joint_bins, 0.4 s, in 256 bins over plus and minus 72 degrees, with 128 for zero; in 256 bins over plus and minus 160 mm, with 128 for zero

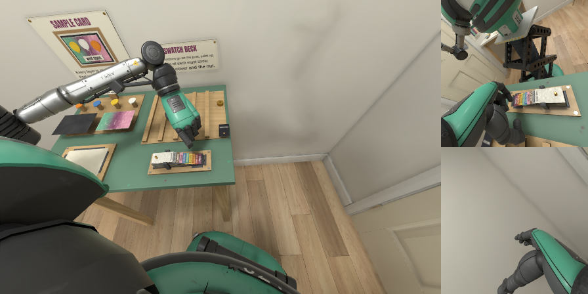R joints 52 40 -12 141 27 -74 118, 502 -129 1255, 63 78 -4, 78 -62 11, 96, tips 15 -12 123, 21 106 124, 4 106 125, -13 107 122, -28 104 102. L joints 49 71 -43 111 -67 95 91, 363 264 866, -2 2 -100, 57 82 0, 24, tips 16 -19 107, 16 -74 108, 6 -44 74, -10 -40 66, -21 -39 59. Torso joints 207. Base. Head 23 47. Camera 145 31 1243, 50 26 -82, 38 -92 -7

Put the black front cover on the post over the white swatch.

128 128 128 128 128 128 128 255 128 128 128 128 128 128 128 128 128 128 128 128 128 128 128 128 124 128 129 116 97 174 65 128 128 128 128 128 128 128 128 128 128 128 128 128 128 128 128 128 128 128 128 128
